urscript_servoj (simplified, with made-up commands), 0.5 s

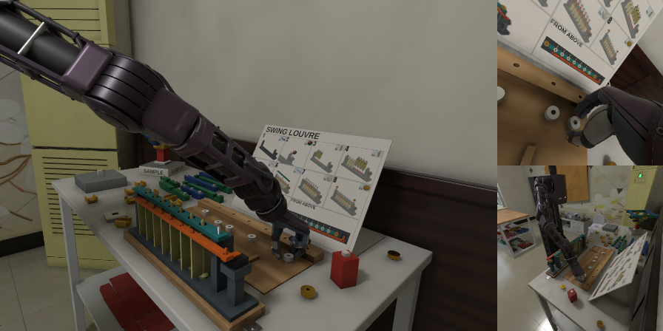R joints 57 42 -96 38 68 -19 40, 581 -416 807, 0 0 -100, 94 -35 0, 29, tips 13 17 104, 20 59 106, 6 59 106, -8 34 55, -18 33 50. Torso joints 769. Base. Camera 107 -790 1143, 66 71 -23, 74 -68 2
servoj([0.9915, 0.7302, -1.6786, 0.6666, 1.1887, -0.3397, 0.7064])
rq_move(164)
set_thumb([0.013, 0.017, 0.104])
set_index([0.020, 0.059, 0.106])
set_middle([0.006, 0.059, 0.106])
set_ring([-0.008, 0.034, 0.055])
set_little([-0.018, 0.033, 0.050])
set_torso([0.769])
set_base([0.000, 0.000, 0.0000])

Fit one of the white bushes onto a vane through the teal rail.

servoj([0.9753, 0.7014, -1.6673, 0.6074, 1.2486, -0.3226, 0.6358])
rq_move(252)
set_thumb([0.013, 0.025, 0.104])
set_index([0.020, 0.046, 0.106])
set_middle([0.006, 0.048, 0.106])
set_base([0.000, 0.000, -0.0001])
